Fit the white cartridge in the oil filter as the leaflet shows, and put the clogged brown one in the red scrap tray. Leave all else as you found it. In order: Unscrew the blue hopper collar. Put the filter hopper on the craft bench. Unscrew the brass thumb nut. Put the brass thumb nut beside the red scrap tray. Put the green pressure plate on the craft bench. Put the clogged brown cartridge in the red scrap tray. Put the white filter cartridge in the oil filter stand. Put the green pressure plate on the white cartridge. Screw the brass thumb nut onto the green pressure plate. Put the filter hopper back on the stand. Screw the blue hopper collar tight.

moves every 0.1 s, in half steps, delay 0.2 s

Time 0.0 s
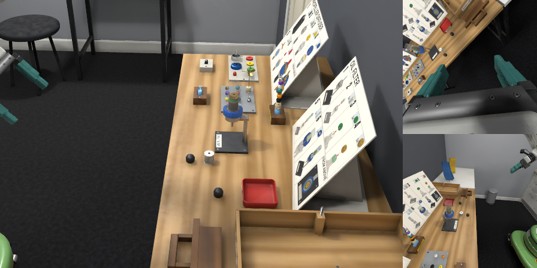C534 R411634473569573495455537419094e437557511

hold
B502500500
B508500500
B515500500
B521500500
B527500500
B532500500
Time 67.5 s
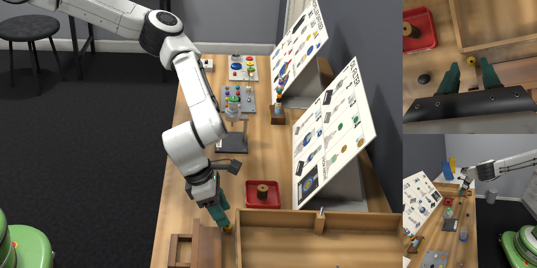C534 R518704462541591498496500400043e477619538

R503506497501500523500
R503506497501500523500
R503508500499500521500
R504508499501498520500
R504508499501498520500
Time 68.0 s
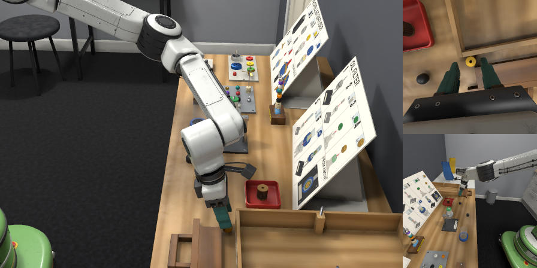C534 R519706462523597499497500400043e476621534

R503508497501500520500
R503508500500500518500
R503508497501500517500
R504506499501500517500
R502508499500500513500
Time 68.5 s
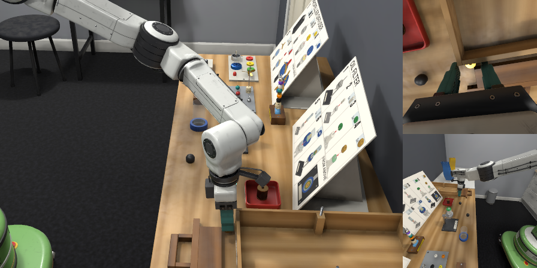C534 R521708462506600500497500400043e474623526

R500510500
R498510501
R500510500
R501512502
R500512500
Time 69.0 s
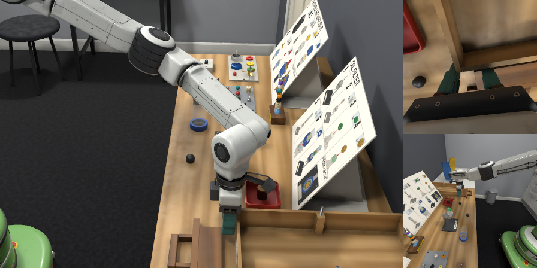C534 R521711462500600500497500400043e472624522

R500510500
R499508498
R500506500
R500504500
R500502500
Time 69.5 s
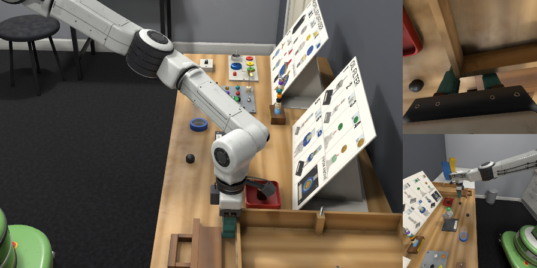C534 R521714461500600500497500400043e471625520

hold
R500500500500498500477
hold
hold
hold
hold
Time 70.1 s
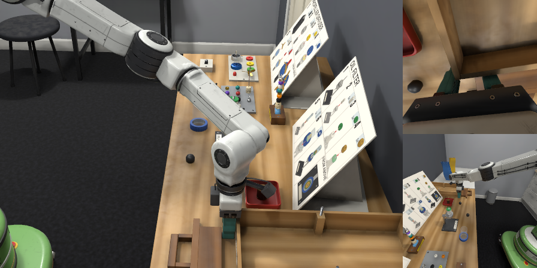C534 R521714461500600500498500400042e471625520

hold
hold
hold
R500498500500500500495
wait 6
R498492501
R498482501
